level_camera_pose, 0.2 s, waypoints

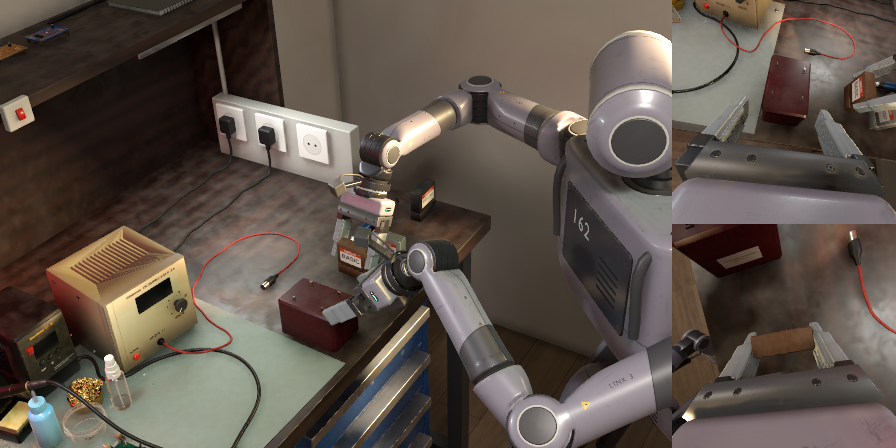R -37 957 1332, -29 88 -37, -78 1 63, 70. L -45 897 1129, -63 64 43, 56 0 83, 94. Camera 1001, -4 55 83, 100 8 0
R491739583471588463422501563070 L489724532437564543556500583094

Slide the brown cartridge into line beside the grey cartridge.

R494737580471588463422501563054 L489724532436563544557500582094
